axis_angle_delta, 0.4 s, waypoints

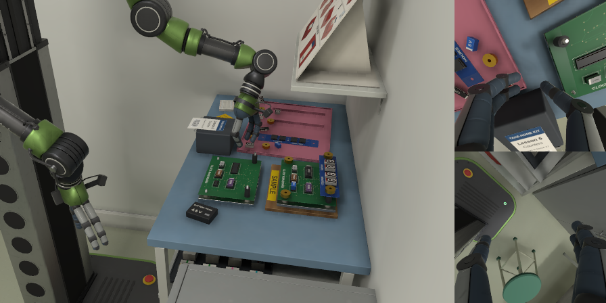R 147 -204 783, 26 -13 -96, 70 -65 28, 126, tips 0 -75 146, 12 74 147, -12 74 147. L 486 195 862, 0 2 -100, -53 -85 -1, 31, tips 0 25 145, 12 -24 147, -12 -23 147. Base. Camera 602 -958 1503, -13 85 -51, 99 16 2

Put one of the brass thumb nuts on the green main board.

right position: 0.0 0.0 -0.1; rotation: 0.98 0.22 0.01 0.1; index: 0.0 0.0 0.0; middle: 0.0 0.0 0.0
left position: 2.6 9.2 -0.5; rotation: 0.02 -0.01 1.00 48.5; gripper: 3.2; thumb: 0.0 0.0 0.0; index: 0.0 0.0 0.0; middle: 0.0 0.0 0.0
base: 0.0 0.0 0.0
